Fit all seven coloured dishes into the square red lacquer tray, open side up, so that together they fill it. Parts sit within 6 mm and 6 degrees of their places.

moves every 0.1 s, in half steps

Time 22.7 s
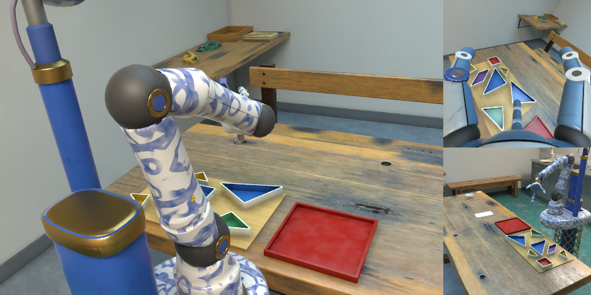C526 R494600505471530591594526522142t500418647i571541647m429541647e465544392

hold
B500503501
B502512502
B504524504
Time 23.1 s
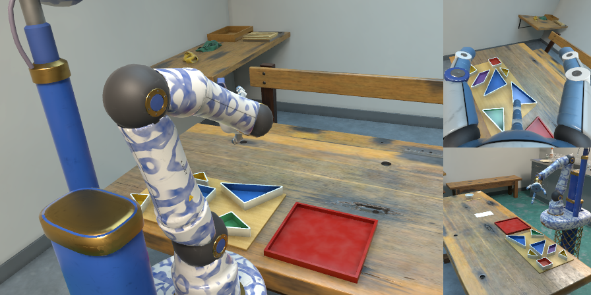C526 R491600507471529591594526522142t500418647i571541647m429541647e464544394

B505535505
B505543507
B506547508
B506547508
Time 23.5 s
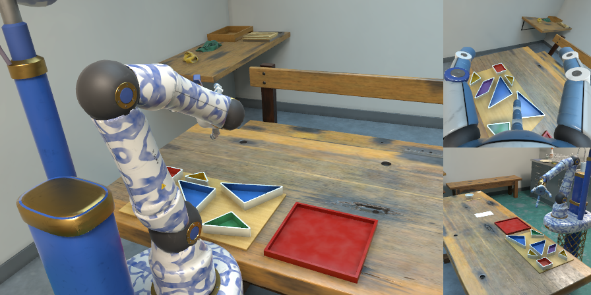C526 R475600519469530590594526524142t500418647i571541647m429541647e451544404

B506544507
B505537506
B504527504
B502515502
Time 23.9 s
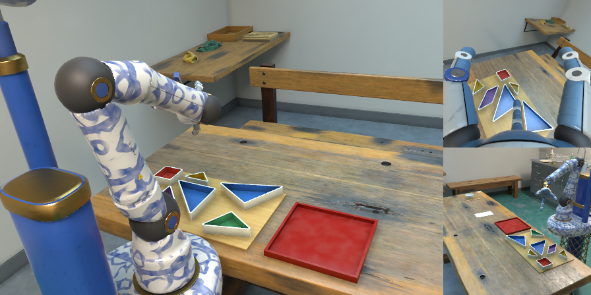C526 R462600528468530590593526525142t500418647i571541647m429541647e439544414

hold
hold
hold
hold
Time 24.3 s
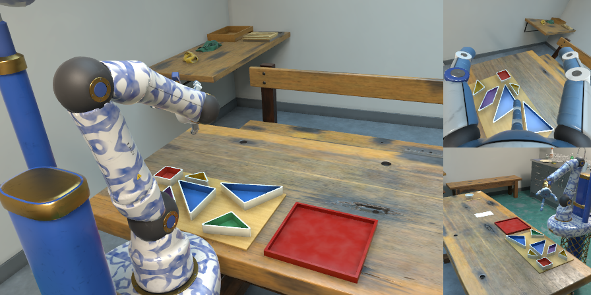C526 R462600528467530590593526525142t500418647i571541647m429541647e438544415

hold
hold
R501506504498500500500t500506500i495497500m505497500
R504514509496502499500t500512500i490494500m510494500
